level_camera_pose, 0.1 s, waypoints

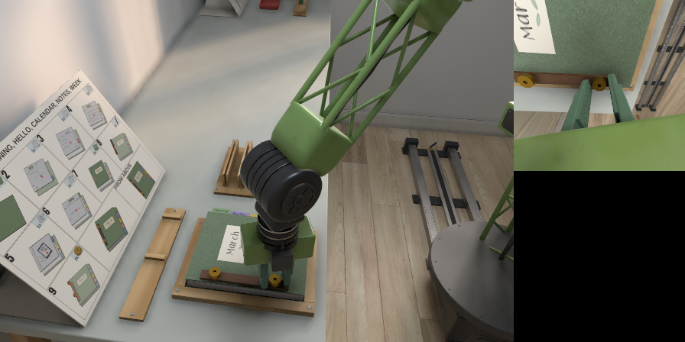R 35 617 430, 0 100 1, 99 0 16, 29. Base. Camera 659, 0 64 77, 100 -1 0
R509654358500600501599500516029 B500500500

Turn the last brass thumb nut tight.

R509654358500600501578500563000
